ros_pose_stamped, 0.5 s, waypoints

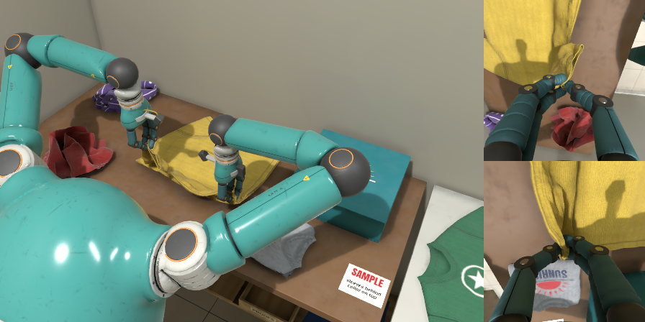R 401 -140 50, 9 0 -100, 100 0 9, 0, tips 0 -9 146, 12 4 148, -12 5 147. L 385 113 136, 13 0 -99, -99 1 -13, 0, tips 0 7 146, 12 -5 147, -12 -3 148. Base. Camera -275 -545 897, 64 35 -68, 48 -88 0
right_pose: {position: {x: 0.4014, y: -0.1395, z: 0.0497}, orientation: {x: 0.706, y: 0.707, z: 0.033, w: 0.033}}
right_gripper: {position: 0.0000}
right_thumb: {thumb_x: 0.0000, thumb_y: -0.0086, thumb_z: 0.1461}
right_index: {index_x: 0.0115, index_y: 0.0036, index_z: 0.1478}
right_middle: {middle_x: -0.0115, middle_y: 0.0050, middle_z: 0.1470}
left_pose: {position: {x: 0.3848, y: 0.1127, z: 0.1363}, orientation: {x: -0.704, y: 0.708, z: -0.045, w: 0.047}}
left_gripper: {position: 0.0000}
left_thumb: {thumb_x: 0.0000, thumb_y: 0.0075, thumb_z: 0.1464}
left_index: {index_x: 0.0115, index_y: -0.0047, index_z: 0.1474}
left_middle: {middle_x: -0.0115, middle_y: -0.0033, middle_z: 0.1480}
base: {forward: 0.0000, left: 0.0000, turn_left: 0.000}

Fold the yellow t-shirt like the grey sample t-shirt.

right_pose: {position: {x: 0.3967, y: -0.1446, z: 0.0496}, orientation: {x: 0.705, y: 0.707, z: 0.034, w: 0.036}}
right_thumb: {thumb_x: 0.0000, thumb_y: 0.0102, thumb_z: 0.1365}
right_index: {index_x: 0.0115, index_y: -0.0123, index_z: 0.1401}
right_middle: {middle_x: -0.0115, middle_y: -0.0093, middle_z: 0.1403}
left_pose: {position: {x: 0.3578, y: 0.1144, z: 0.1368}, orientation: {x: -0.704, y: 0.709, z: -0.020, w: 0.022}}
left_thumb: {thumb_x: 0.0000, thumb_y: -0.0116, thumb_z: 0.1368}
left_index: {index_x: 0.0115, index_y: 0.0102, index_z: 0.1407}
left_middle: {middle_x: -0.0115, middle_y: 0.0128, middle_z: 0.1403}
base: {forward: 0.0000, left: 0.0001, turn_left: 0.000}
